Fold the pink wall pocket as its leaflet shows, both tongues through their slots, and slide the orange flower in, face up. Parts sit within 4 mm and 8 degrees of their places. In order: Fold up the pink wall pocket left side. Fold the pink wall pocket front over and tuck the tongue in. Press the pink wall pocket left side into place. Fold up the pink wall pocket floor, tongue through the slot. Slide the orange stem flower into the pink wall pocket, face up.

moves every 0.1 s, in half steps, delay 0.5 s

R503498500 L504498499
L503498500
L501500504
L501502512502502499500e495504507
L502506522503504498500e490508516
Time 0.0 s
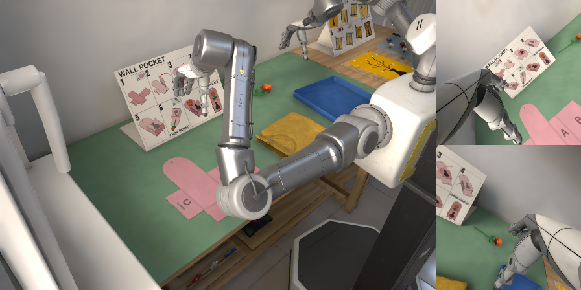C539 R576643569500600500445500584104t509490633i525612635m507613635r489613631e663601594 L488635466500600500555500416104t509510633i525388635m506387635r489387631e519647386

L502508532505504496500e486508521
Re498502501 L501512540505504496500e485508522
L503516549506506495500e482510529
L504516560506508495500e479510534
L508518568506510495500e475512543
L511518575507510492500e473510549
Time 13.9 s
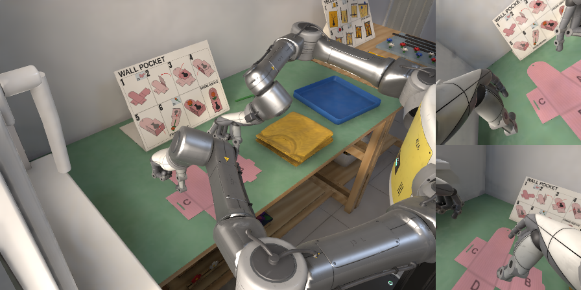C539 R506672454475593474427499569050t511506634i516596636m506547580r489544572e575615527 L473675422501600500568499427026t515480624i517422624m506453579r489457571e524622320

R501550502501500502500 L503556500
R503538500 L503542500e502522506
R503520500 L503520500
hold
hold
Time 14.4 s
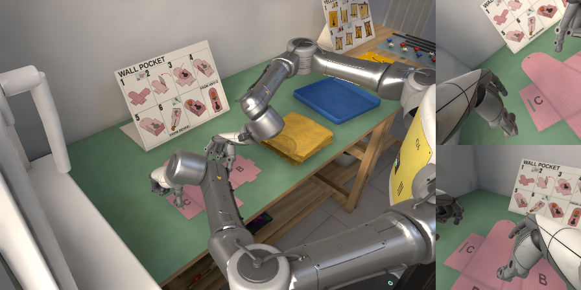C539 R503691456469591471432501574050t511506634i516596636m506547580r489544572e575628528 L470695427501600500568499426027t515480622i517420624m506453580r489457571e522635326

hold
hold
R503498500
hold
R506496501
hold
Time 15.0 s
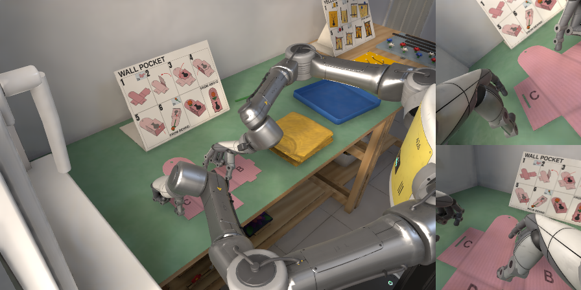C539 R503698456469591471432500574050t511506634i516596636m506547580r489544572e575633527 L470703427500600500568500426027t515480623i517420624m506453580r489457571e523640327

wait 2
R502510499 L503502500
R500522497 L504506502
R500532497 L505512503
R499534498 L505514503
R502532499 L507514502
R503528500 L507514502
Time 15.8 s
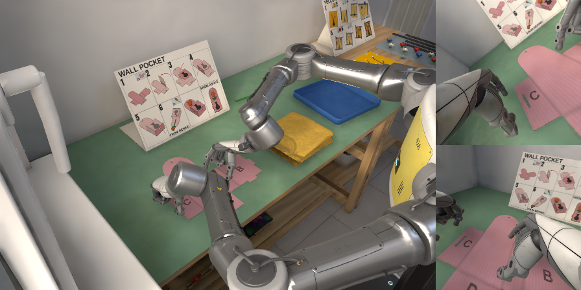C539 R503698456469591471432500574050t511506634i516596636m506547580r489544572e575633527 L470703427500600500568500426027t515480622i517420624m506453580r489457571e523640327

R503520500500500500500 L507512502
R503524500 L504510502
R503524500 L501506502498502501500
hold
L498500501500500500500
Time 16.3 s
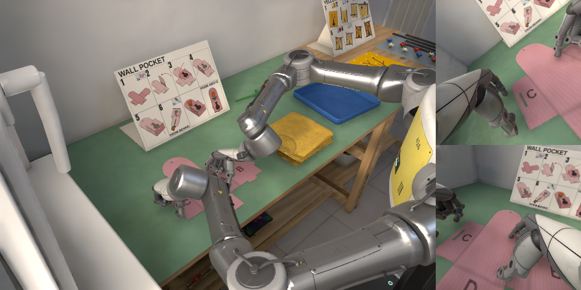C539 R502706456469591471432500574050t511506634i516596636m506547580r489544572e574638526 L471706427500600500568500426027t515480623i517420624m506453580r489457571e523643327

hold
L501500502
Ri501500500 L502506503
L502514506
L503512508
